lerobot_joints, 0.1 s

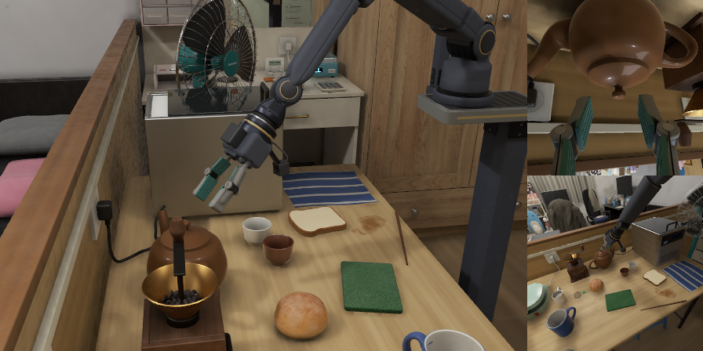R joints -23 57 2 81 31 -2 -33, 712 277 179, 63 29 -72, -42 91 0, 45. Camera 761 1134 582, -15 -91 -39, -99 16 0
{"j1.pos": -23.4, "j2.pos": 56.6, "j3.pos": 2.0, "j4.pos": 81.3, "j5.pos": 31.3, "j6.pos": -2.2, "j7.pos": -32.6, "grip.pos": 47}

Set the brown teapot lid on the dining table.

{"j1.pos": -22.5, "j2.pos": 57.1, "j3.pos": 3.6, "j4.pos": 81.6, "j5.pos": 30.7, "j6.pos": -3.6, "j7.pos": -32.9, "grip.pos": 48}
